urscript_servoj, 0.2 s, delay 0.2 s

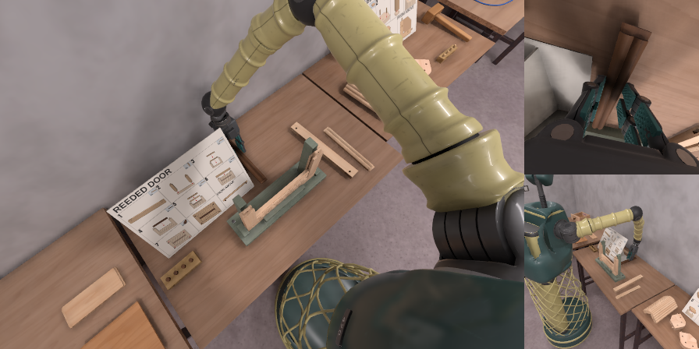R joints 105 36 21 85 141 52 32, 691 -398 46, -34 15 -93, -39 -92 0, 31. Torso joints 776. Base. Camera 351 -14 952, 20 -34 -92, -89 -45 -3
servoj([1.8408, 0.6361, 0.3659, 1.4758, 2.4613, 0.9068, 0.5547])
rq_move(185)
set_torso([0.776])
set_base([0.000, 0.000, 0.0000])

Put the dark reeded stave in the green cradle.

servoj([2.0436, 0.7533, 0.2815, 1.6477, 2.4277, 0.8844, 0.5573])
rq_move(255)
set_base([0.000, 0.000, 0.0002])
